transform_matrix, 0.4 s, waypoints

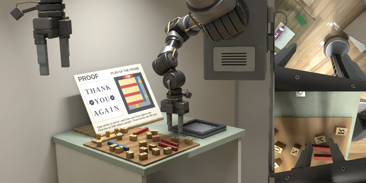R 313 -312 67, 1 0 -100, -94 33 0, 38. L 461 469 457, 0 0 -100, 0 -100 0, 110. Camera -31 1496 621, 26 -94 -21, -97 -26 -4
right matrix: -0.329 -0.944 0.006 0.313 -0.944 0.329 0.002 -0.312 -0.004 -0.005 -1.000 0.067; gripper: 0.038
left matrix: 1.000 0.000 0.000 0.461 0.000 -1.000 0.000 0.469 0.000 0.000 -1.000 0.457; gripper: 0.110

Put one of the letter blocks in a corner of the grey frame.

right matrix: -0.328 -0.945 0.006 0.313 -0.945 0.328 0.002 -0.312 -0.004 -0.005 -1.000 0.036
left matrix: 1.000 -0.001 0.000 0.461 -0.001 -1.000 0.000 0.469 0.000 0.000 -1.000 0.457
